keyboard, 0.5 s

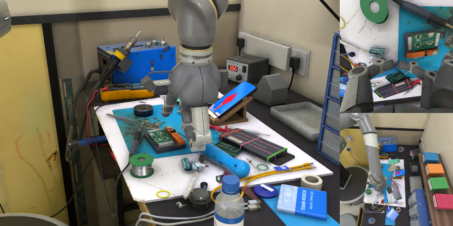R 41 347 706, -2 100 8, -21 -9 97, 7, tips 0 -17 158, 30 123 159, 0 14 160, -30 116 165. Base. Camera 381, -1 37 93, 100 1 0

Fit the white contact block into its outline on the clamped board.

> d2 f4 s1 e1 ring 0 1 0
